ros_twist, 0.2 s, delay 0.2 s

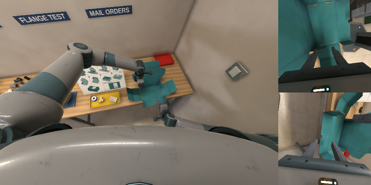R 406 -161 42, 69 14 -71, 69 14 71, 61. L 546 2 90, -6 -2 -100, -98 -20 6, 62. Base. Head 1 63. Camera 117 0 832, 46 1 -89, 2 -100 0

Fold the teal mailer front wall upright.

right_twist: {linear: {x: 0.084, y: 0.011, z: -0.081}, angular: {x: 0.00, y: 0.00, z: 0.03}}
right_gripper: {position: 0.061}
left_twist: {linear: {x: 0.000, y: 0.000, z: 0.000}, angular: {x: 0.00, y: 0.00, z: 0.00}}
left_gripper: {position: 0.062}
cmd_vel: {linear: {x: 0.000, y: 0.000}, angular: {z: 0.00}}
head: {pan: 0.00, tilt: 0.00}
